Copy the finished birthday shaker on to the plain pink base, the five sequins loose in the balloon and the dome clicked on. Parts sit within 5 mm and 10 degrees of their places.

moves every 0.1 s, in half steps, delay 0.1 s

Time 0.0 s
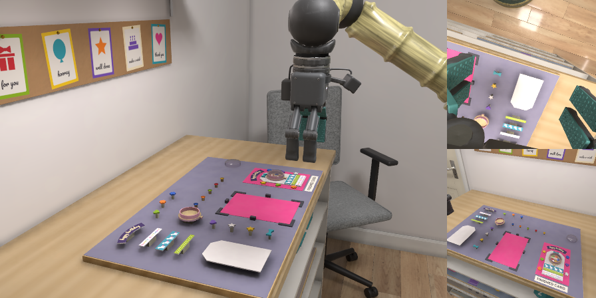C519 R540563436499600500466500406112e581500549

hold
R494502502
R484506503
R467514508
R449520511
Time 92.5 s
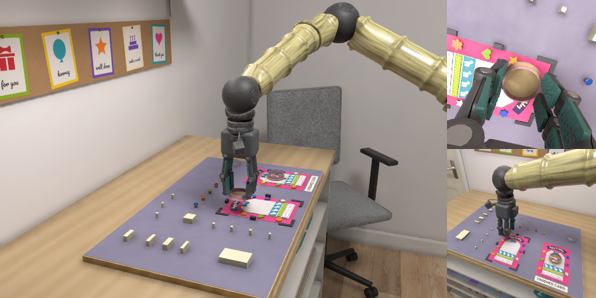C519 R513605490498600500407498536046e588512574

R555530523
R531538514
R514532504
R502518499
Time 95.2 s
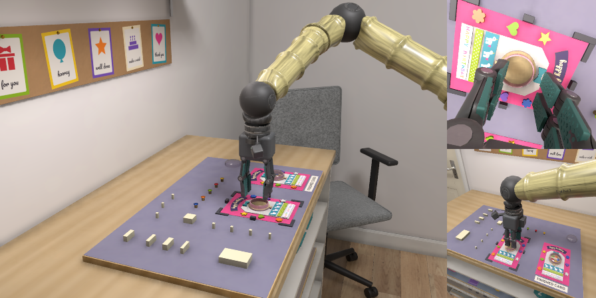C519 R521608499500600500407500536036e596512584

R454496597
R452500598
R452500598
R453502595
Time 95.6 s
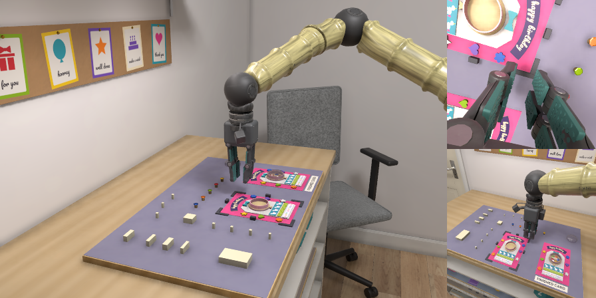C519 R512606519500600500407500535024e601516592

R460506583
R468510568501500502500
R478516544
R488520522
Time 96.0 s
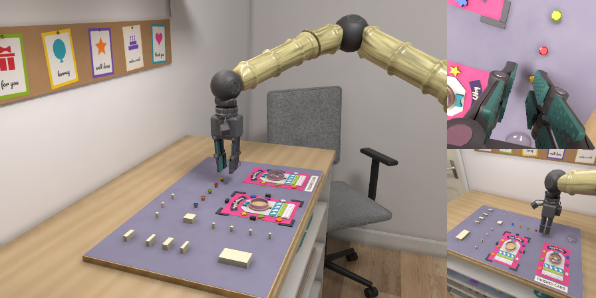C519 R503608538500600500407500536024e603521597

R496514507
hold
hold
hold
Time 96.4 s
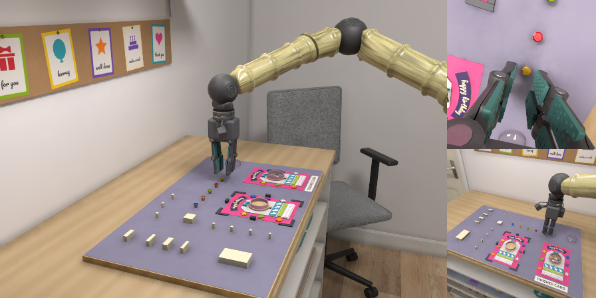C519 R501611541500600500407500536024e603523598

R498510501
R497522503
R497522503
R498516501
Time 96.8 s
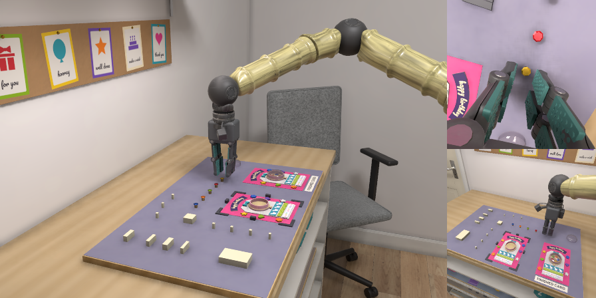C519 R501613542499600500407499536024e602524598

R499510498
hold
hold
R502500499500500500487
